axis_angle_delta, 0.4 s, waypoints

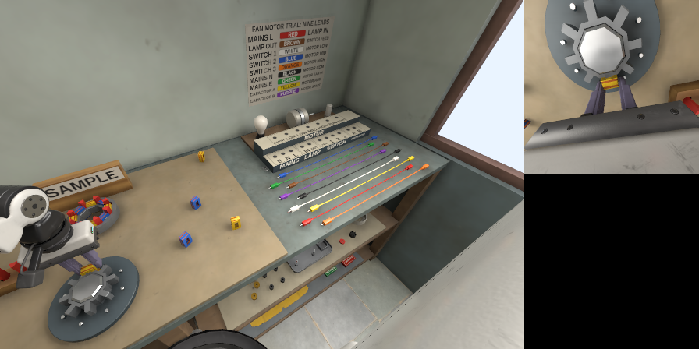R 638 200 58, 2 0 -100, 0 100 0, 24. Base. Head -30 43. Camera 242 -41 553, 64 -36 -68, -49 -87 0

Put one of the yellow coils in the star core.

position: -0.2 0.0 -0.1; rotation: 0.02 0.93 -0.36 0.4; gripper: 4.0
base: 0.0 0.0 0.0
